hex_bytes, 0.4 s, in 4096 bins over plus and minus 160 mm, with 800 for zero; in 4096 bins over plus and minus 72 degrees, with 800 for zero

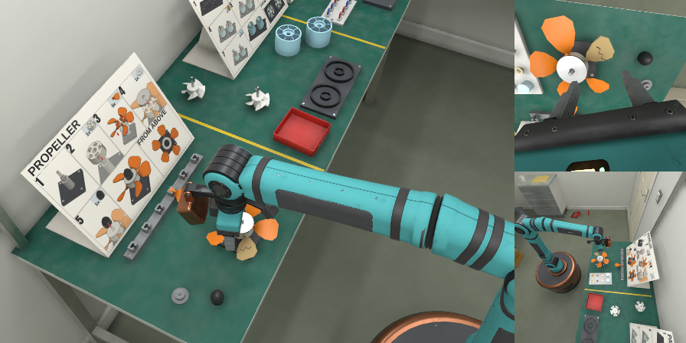R -35 988 544, 0 100 -1, -12 -1 -99, 69. Camera 1920, 2 81 58, 100 -2 0

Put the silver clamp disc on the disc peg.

84763A8308067FF955591
